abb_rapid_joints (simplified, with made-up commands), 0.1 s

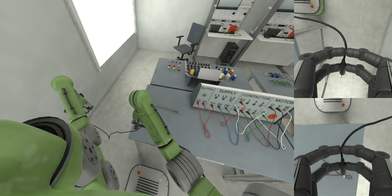R joints -48 -14 88 42 115 154 72, 362 120 1085, 0 0 -100, -1 100 0, 0, tips 19 -9 129, 18 5 129, -18 11 130, -18 -12 131. L joints 50 -14 90 38 64 -152 -76, 357 522 1084, 0 0 -100, 0 100 0, 0, tips 18 11 129, 18 -3 130, -18 -10 132, -18 11 133. Torso joints 827. Base. Head 14 50. Camera 107 22 1669, 62 16 -77, 25 -97 0
T_ROB_R: MoveAbsJ [-48.4,-14.2,88.1,41.6,114.6,154.1,72.3], v10, fine, tool0;
T_ROB_R: g_MoveTo 0.0;
T_ROB_R: Set_thumb [18.9,-9.2,129.4];
T_ROB_R: Set_index [18.4,5.5,129.1];
T_ROB_R: Set_middle [-18.4,10.9,130.4];
T_ROB_R: Set_ring [-18.4,-11.8,130.9];
T_ROB_L: MoveAbsJ [49.7,-14.2,90.2,38.2,63.5,-151.7,-76.2], v10, fine, tool0;
T_ROB_L: g_MoveTo 0.0;
T_ROB_L: Set_thumb [18.2,11.1,128.8];
T_ROB_L: Set_index [18.4,-2.7,130.1];
T_ROB_L: Set_middle [-18.4,-10.5,132.4];
T_ROB_L: Set_ring [-18.4,11.2,132.5];
Set_torso [827.1];
Set_base [0.0,0.0,0.0];
Set_head [14.5,50.2];

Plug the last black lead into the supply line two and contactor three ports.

T_ROB_R: MoveAbsJ [-48.5,-14.3,88.2,41.6,114.6,154.2,72.3], v10, fine, tool0;
T_ROB_R: Set_thumb [18.7,-2.3,125.0];
T_ROB_R: Set_index [18.4,-5.9,121.9];
T_ROB_R: Set_middle [-18.4,-5.1,121.3];
T_ROB_R: Set_ring [-18.4,4.6,121.7];
T_ROB_L: MoveAbsJ [49.7,-14.2,90.3,38.2,63.5,-151.7,-76.3], v10, fine, tool0;
T_ROB_L: Set_thumb [18.3,4.7,125.2];
T_ROB_L: Set_index [18.4,9.8,120.9];
T_ROB_L: Set_middle [-18.4,10.6,120.4];
T_ROB_L: Set_ring [-18.4,-9.1,119.9];
Set_base [-0.1,0.1,0.0];
